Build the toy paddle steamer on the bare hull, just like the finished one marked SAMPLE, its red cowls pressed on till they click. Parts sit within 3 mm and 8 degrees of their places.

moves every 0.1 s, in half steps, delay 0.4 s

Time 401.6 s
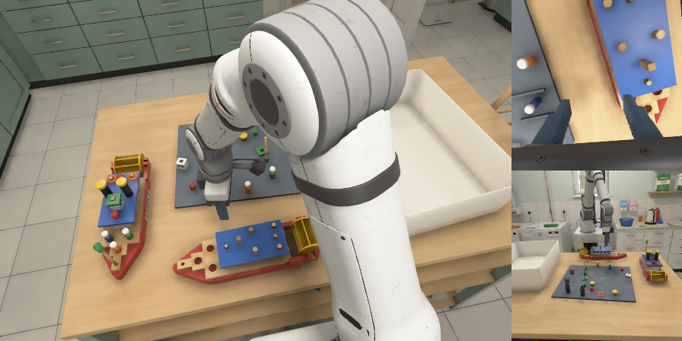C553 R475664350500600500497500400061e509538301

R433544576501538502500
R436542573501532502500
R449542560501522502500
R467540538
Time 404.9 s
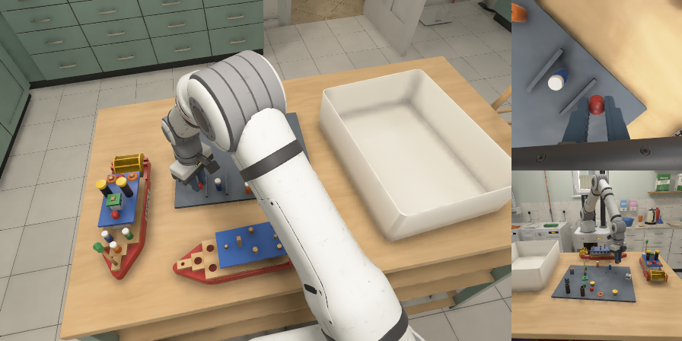C553 R454683378499600500442500419018e492563324

R586472429499512498500
R588472430499512498500
R585472430499512498500
R586472429499512498500
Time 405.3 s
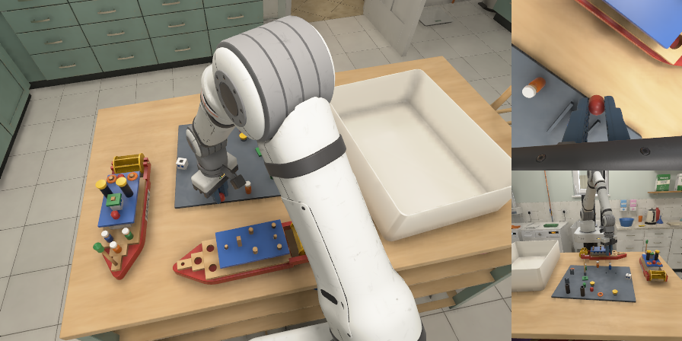C553 R469678365499600500436500423018e502548315

R583478431499510498500
R579490435500508500500
R560508450
R535524471499502498500
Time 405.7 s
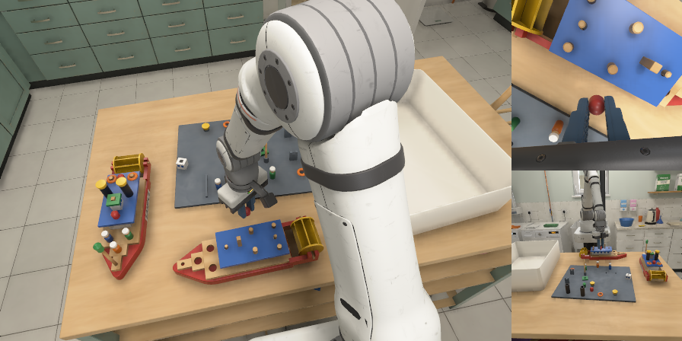C553 R489671349499600500429500430018e513538304

R514526491
R503516500
R500504500
hold
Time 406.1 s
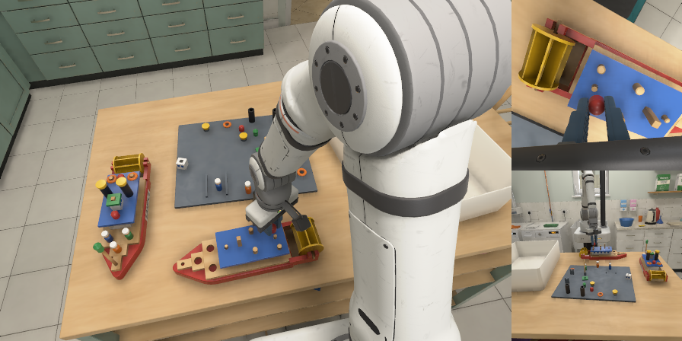C553 R503671337499600501425500433018e522531295

hold
R498502501
R498506501501500502500
R498510501
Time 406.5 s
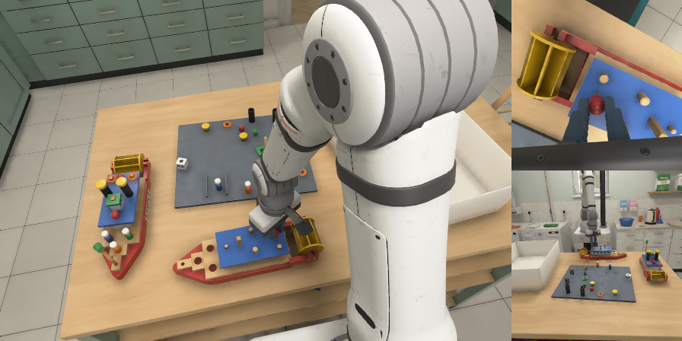C553 R504674336500600500425500434018e521533297

R500510503
R500510503
R500510500
R502510499
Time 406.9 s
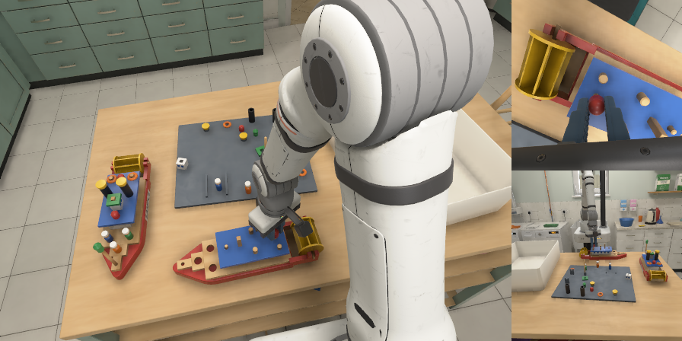C553 R504674336499600500425500434018e521533298

R500512500
R500508500
hold
hold
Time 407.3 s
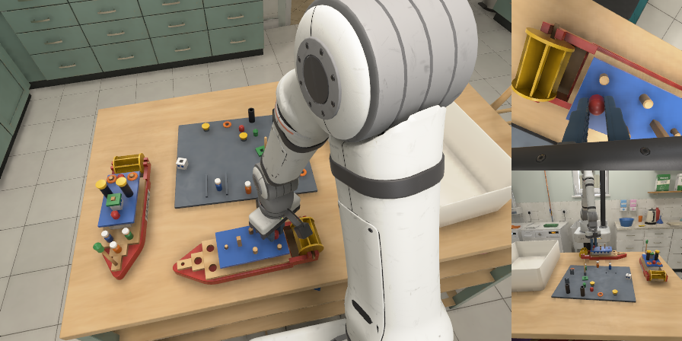C553 R504676337499600500425500434018e520534300

hold
R500500500500500500510
R500500500500500500508
hold
hold
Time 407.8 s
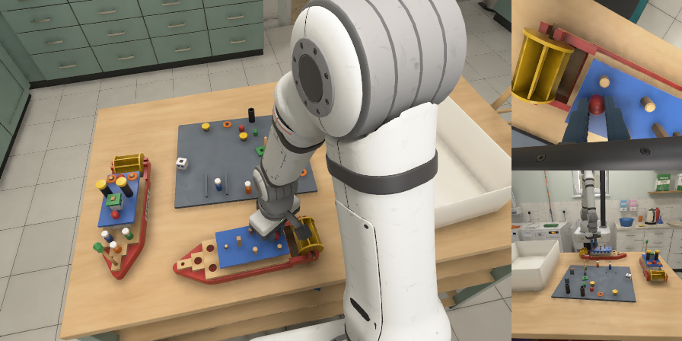C553 R504678336499600500425500434017e520535301

R502494499
R502486499
R503478497
R502474499
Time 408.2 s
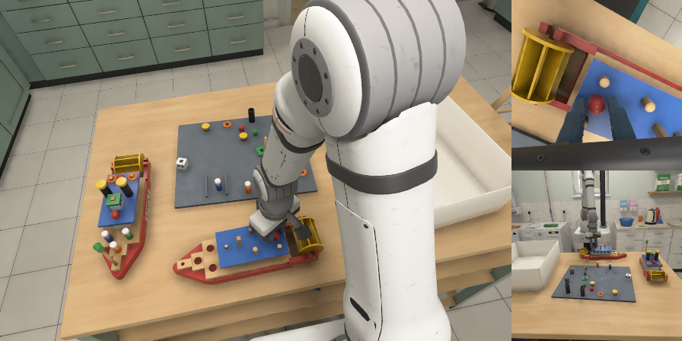C553 R504678336499600500425500434026e519535301

R500480497
R498488501
R500496500499500498500
hold
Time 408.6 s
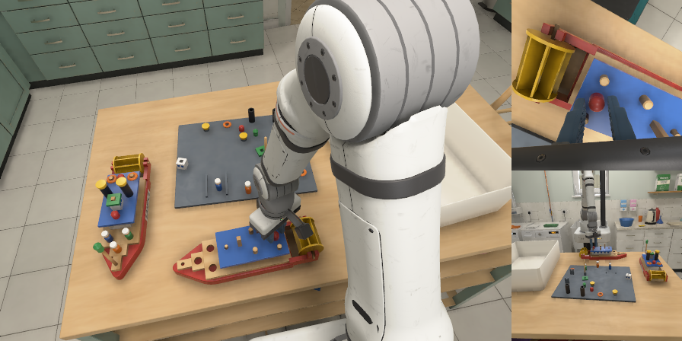C553 R504676336499600500425500434025e521533299

hold
hold
R500500500500500500474
hold
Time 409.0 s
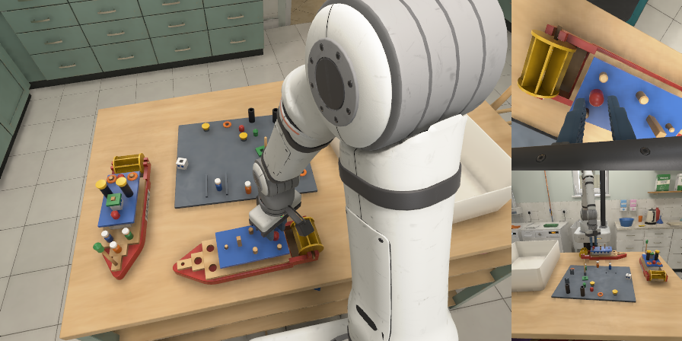C553 R504673336500600500425500434025e522532296

hold
hold
hold
hold
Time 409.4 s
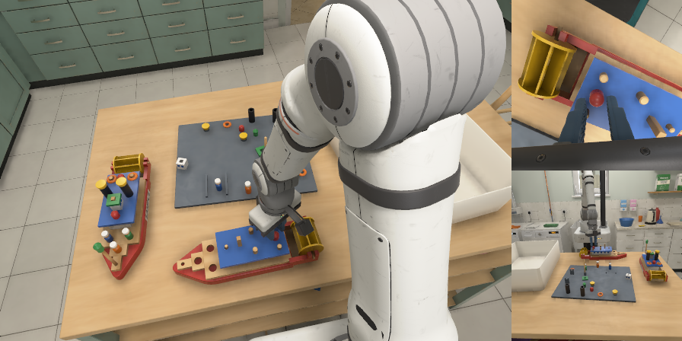C553 R504673336500600500425500434019e522532296

R500504500
R500508500
R500512500
R500512500
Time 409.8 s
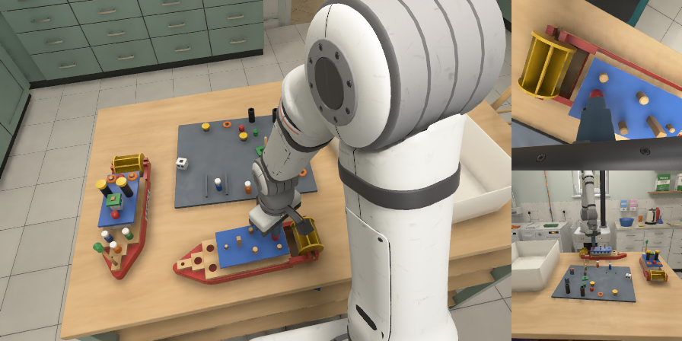C553 R504673336500600500425500434000e522532296

R500512500
R500518500
R500518500500500500500
hold
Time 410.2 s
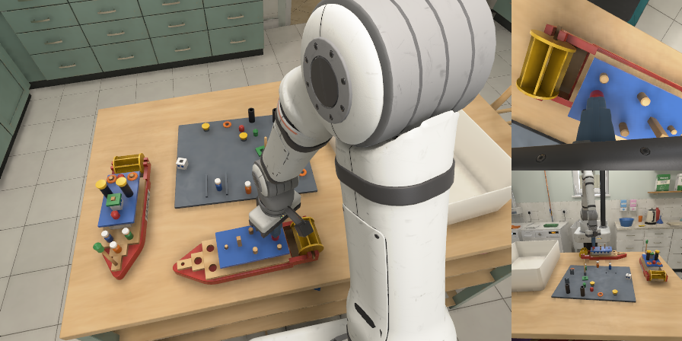C553 R504674336500600500425500434000e521533298

R500514500
R499508498
R499502498
R500496500
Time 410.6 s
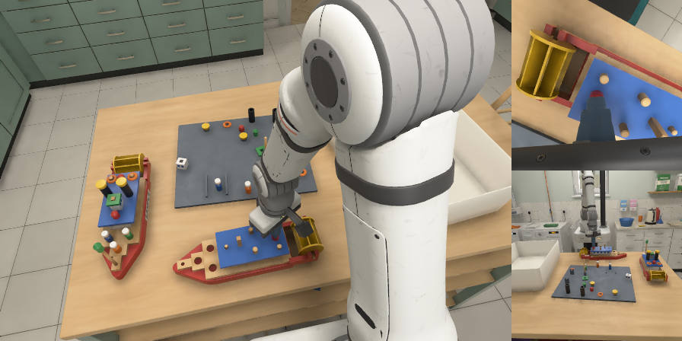C553 R504674336500600501425500434000e521533298

R500494500500500500526
R500494500
hold
hold
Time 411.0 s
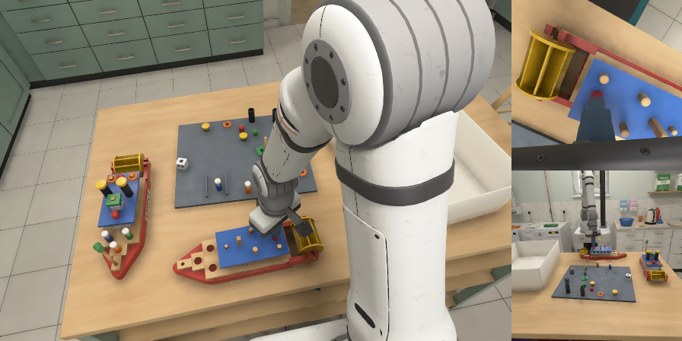C553 R504674336500600500425500434000e521533298

hold
hold
hold
hold
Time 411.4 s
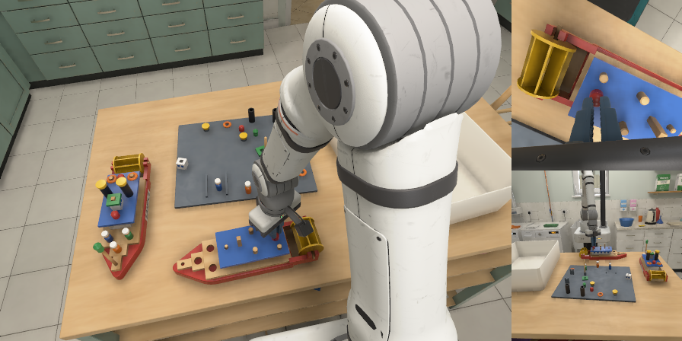C553 R504673336500600500425500434012e521532297

R502506499
R502516499
R500522500
R498522501
R500516500
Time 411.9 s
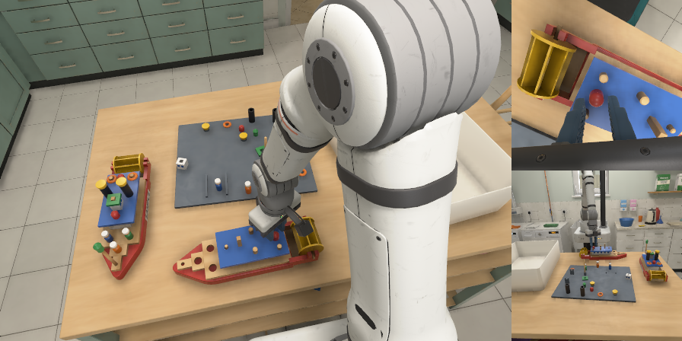C553 R504673336500600500425500434026e521532297

hold
R500502500
hold
R500500500500500500474
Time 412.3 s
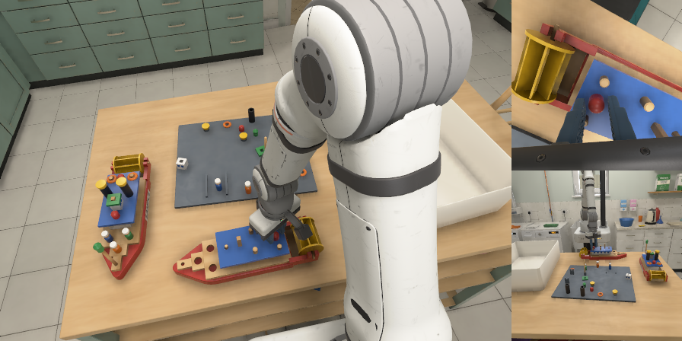C553 R504677336500600500425500434026e520534300

R500500500
hold
hold
hold
hold
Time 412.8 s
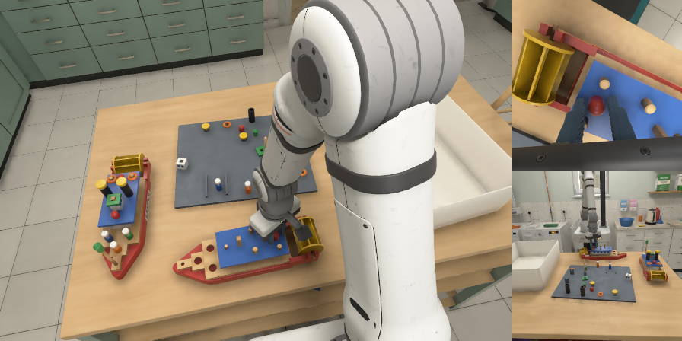C553 R504678336500600500425500434026e519535302

hold
R500498500
hold
R500496500
hold
hold
R500498500
R500500500500500500510
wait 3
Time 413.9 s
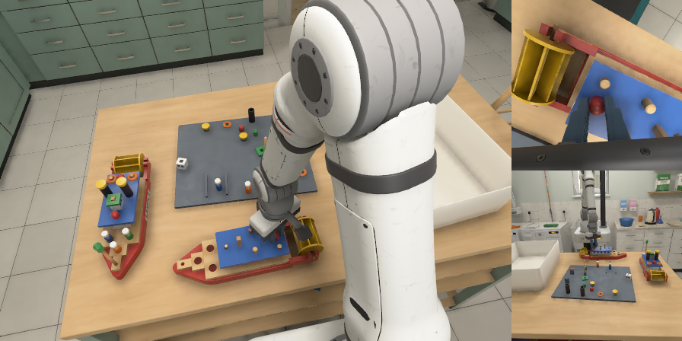C553 R504678336500600500425500434018e519535301

hold
hold
R500496500
R500480500
R500458500
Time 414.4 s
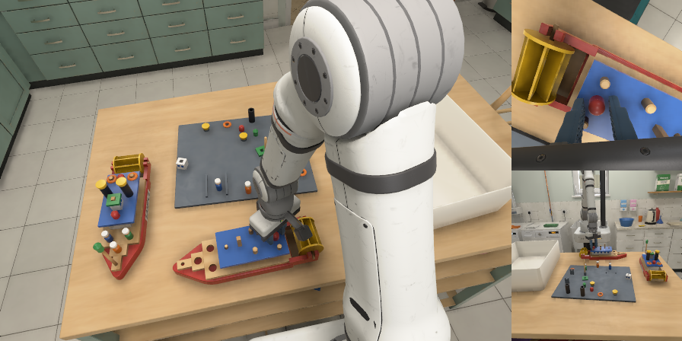C553 R504678336500600500425500434028e519535302

R499428498
R498414504500500500505
R491432536
R483464574501500502500
R475496601503500503500
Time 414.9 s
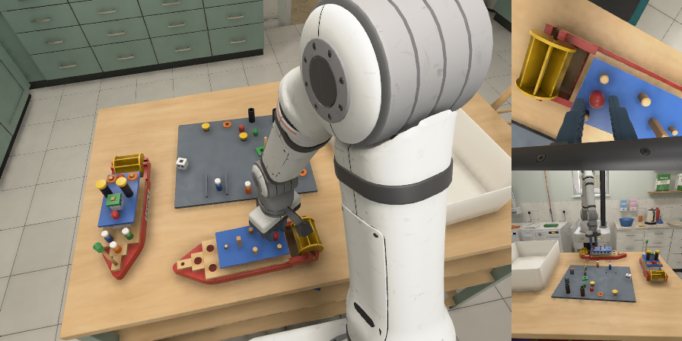C553 R504673336500600500425500434028e521533298

R474514607503500503500
R475520608505500503500
R475522611507500505500
R472522611507500505500
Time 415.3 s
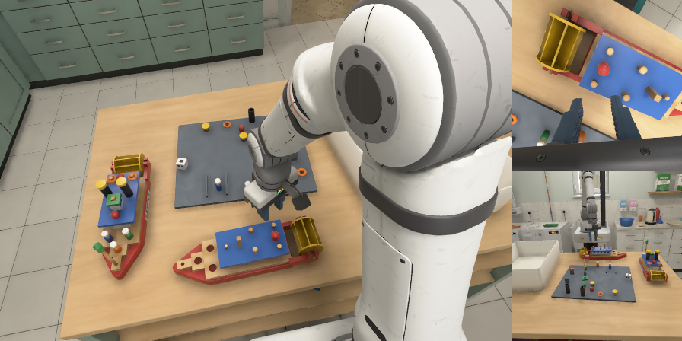C553 R502661346499600501425500434033e525529290

R473522608505500503500
R474520610505500503500
R474520610507500505500
R474520610507500505500
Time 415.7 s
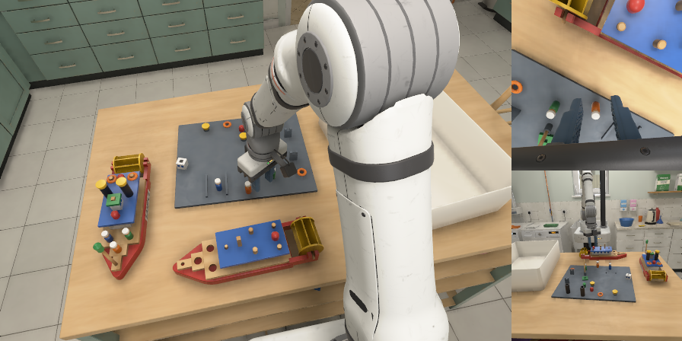C553 R497665368496600504425500434033e521536305

R474522610507500505500
R472522611505500506500
R472522611505500506500
R474520610507500505500
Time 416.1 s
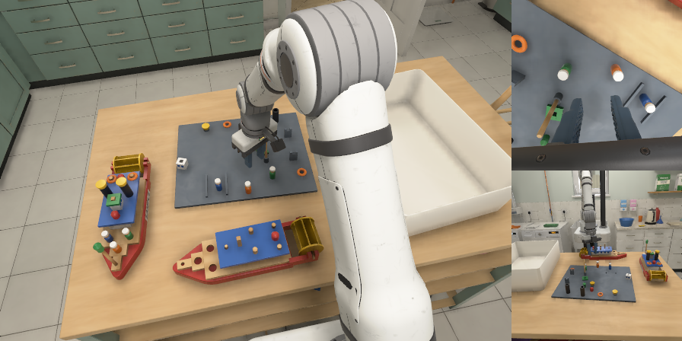C553 R492668388494600507425500434033e517547320

R473520608507500505500
R473520608507500505500
R473524608505500503500
R475530601505500503500
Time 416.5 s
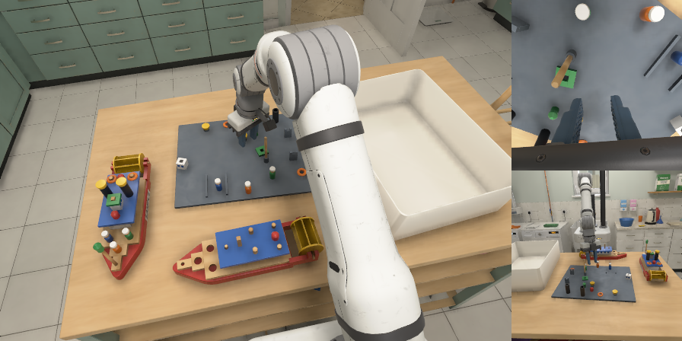C553 R486673414490599510425499433033e515560333

R479538587505500503500
R487542557
R494540528
R496524508
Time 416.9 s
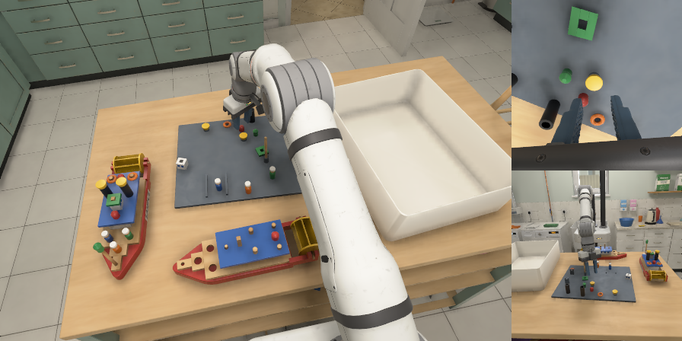C553 R481677436488598513425500433033e512579345

R498510501
hold
hold
R502516499
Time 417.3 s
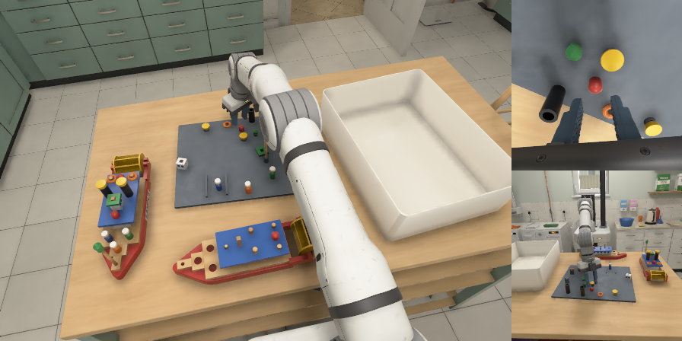C553 R479685446487598515425500433033e511598352

R502534499
R502540499
R500530500
R500514500
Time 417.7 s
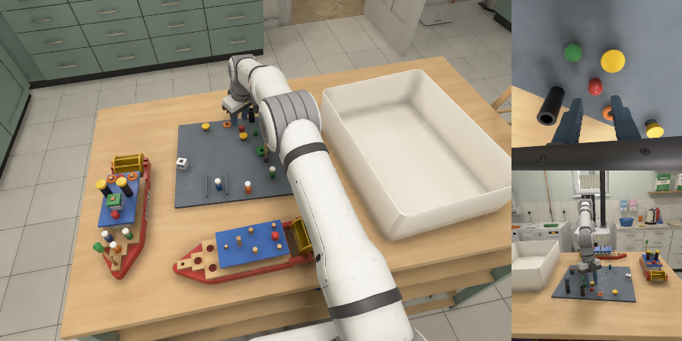C553 R478686446487598515425500433033e511599353

hold
hold
R500500500500500500467
hold
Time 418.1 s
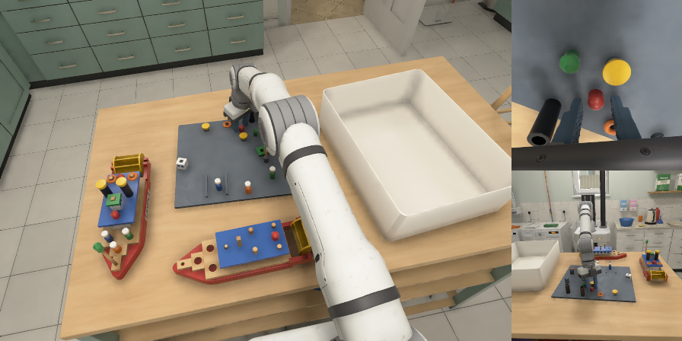C553 R479693446487598515425500433033e511603354

hold
hold
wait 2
R502490499
R502474499
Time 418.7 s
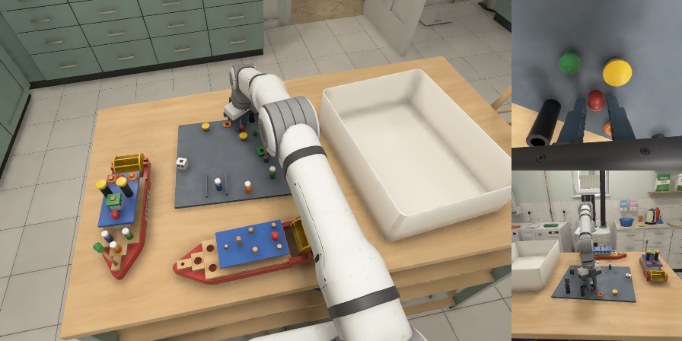C553 R479693446487598515425500433020e511603354

R501448494500498500500
R499424486500490500500
R498422463500482500500
R498438432500476500500
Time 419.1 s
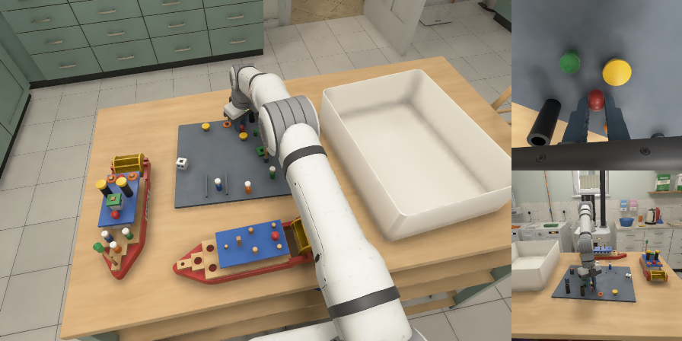C553 R479692446487598515425500433018e511603354

R496462404500472500500
R495478390499470498500
R495488387497470500500
R494494386497472500500
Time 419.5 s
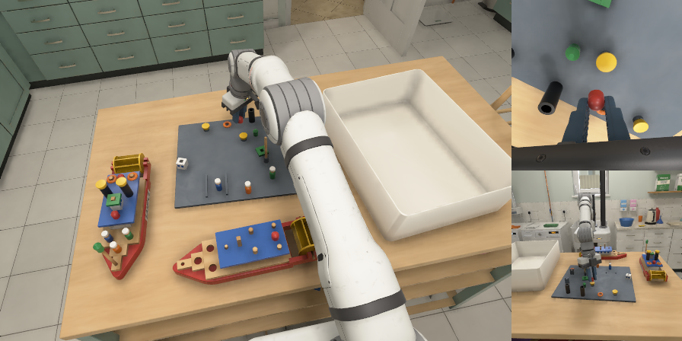C553 R478679441485598514431500427018e511591350

R495494387497472500500
R494494386500470500500
R495492387500470500500
R497492386499472498500
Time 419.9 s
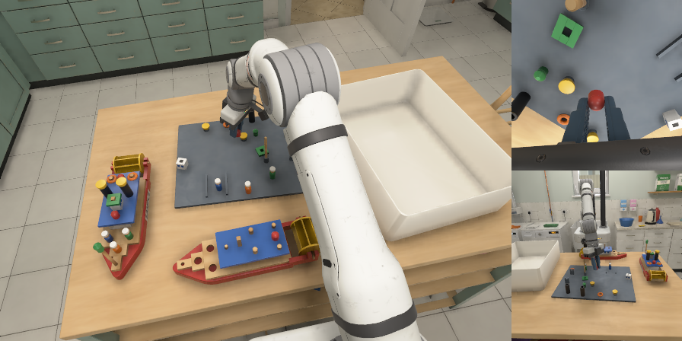C553 R477675419483598511448501415018e512570340

R495492387497472500500
R495494387498470501500
R495494387498470501500
R495494387499470498500
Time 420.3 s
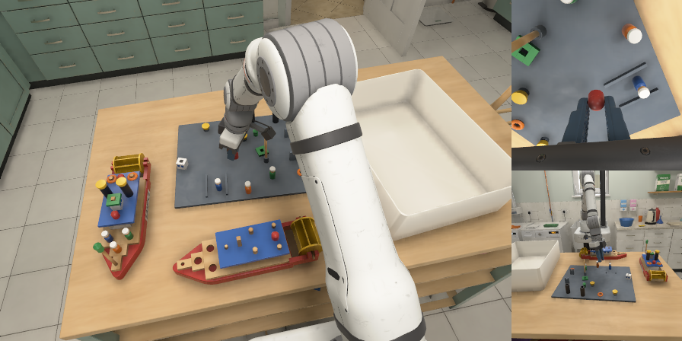C553 R476674399481598508464501407018e512556328

R495492387499472498500
R495492387500472500500
R497492386498470501500
R497494386497470500500
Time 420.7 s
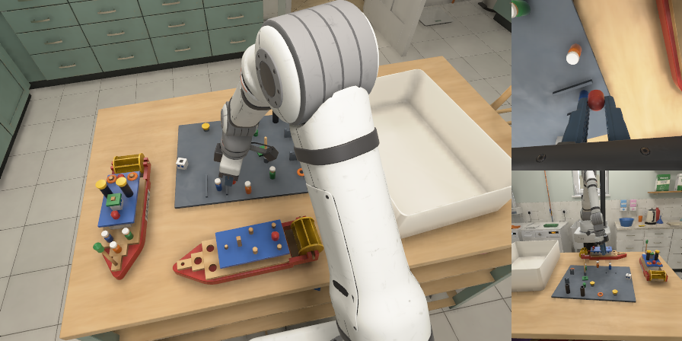C553 R475672373480598503487501401018e512546317

R496494392497474500500
R494494399500480500500
R498500422500488500500
R499516454
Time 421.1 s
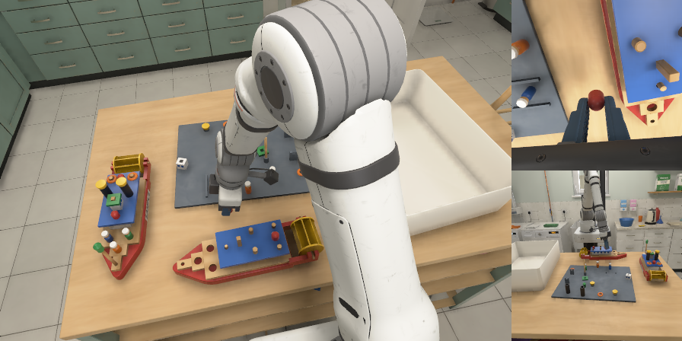C553 R474671349480598499507501400018e512538305

R499522483
hold
hold
hold
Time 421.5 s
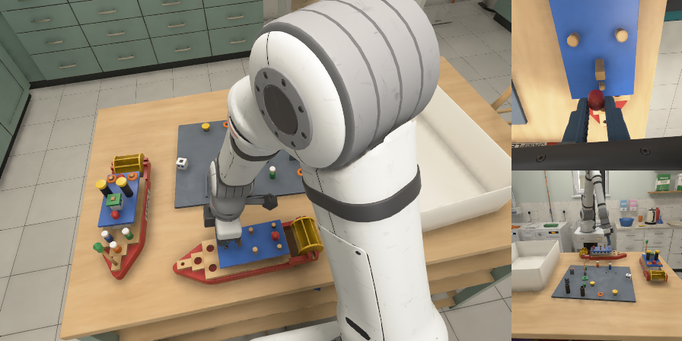C553 R473671331480598497520501402018e512534295

hold
hold
hold
hold
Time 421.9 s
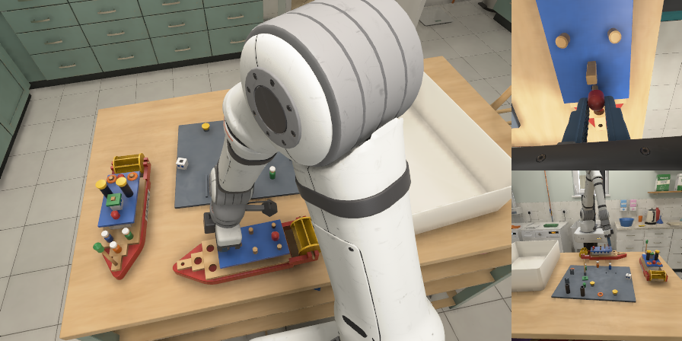C553 R473673330480598497520500402018e511534296

R498500501500500497500
R498502501501500494500
R498506501501500494500
R500508500
R500510500
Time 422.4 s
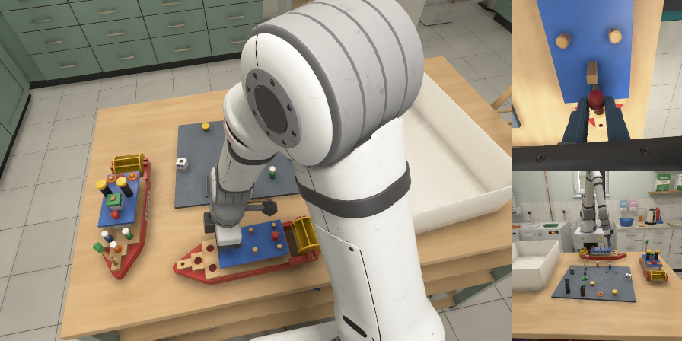C553 R473673330481598497520500402018e511534296

R500510500
R500510500
R500508500
R500500500
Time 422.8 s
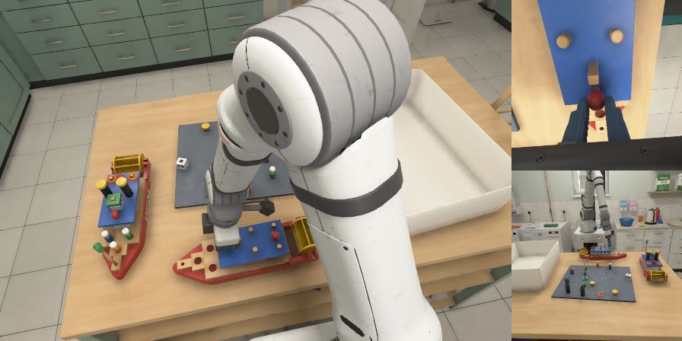C553 R473674330483599497520500402018e510535296

hold
hold
hold
hold
